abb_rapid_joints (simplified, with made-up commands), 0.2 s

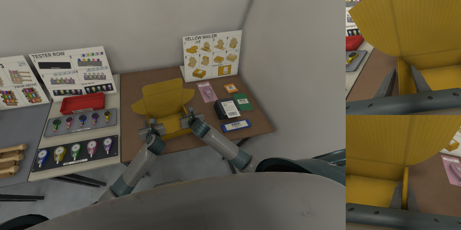R joints 0 25 -33 112 -9 -56 40, 566 -181 21, 76 8 -64, 10 -99 1, 9. L joints 3 7 -48 107 -38 -72 58, 544 36 45, 82 8 -57, 10 -99 1, 46. Torso joints 903. Base. Head -12 58. Camera 115 -15 764, 52 -11 -85, -21 -98 0
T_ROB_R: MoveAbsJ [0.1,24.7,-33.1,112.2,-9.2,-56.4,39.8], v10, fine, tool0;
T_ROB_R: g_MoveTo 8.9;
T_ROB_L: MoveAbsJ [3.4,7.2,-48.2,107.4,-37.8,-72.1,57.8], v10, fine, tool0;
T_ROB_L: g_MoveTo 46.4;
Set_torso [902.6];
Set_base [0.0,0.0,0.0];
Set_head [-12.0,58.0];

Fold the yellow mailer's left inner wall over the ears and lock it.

T_ROB_R: MoveAbsJ [-3.1,22.2,-31.2,108.1,-17.3,-48.2,43.9], v100, fine, tool0;
T_ROB_R: g_MoveTo 4.3;
T_ROB_L: MoveAbsJ [3.9,7.8,-48.4,107.5,-36.9,-72.7,57.7], v30, fine, tool0;
T_ROB_L: g_MoveTo 10.3;
Set_torso [900.6];
Set_base [-0.1,0.0,0.0];
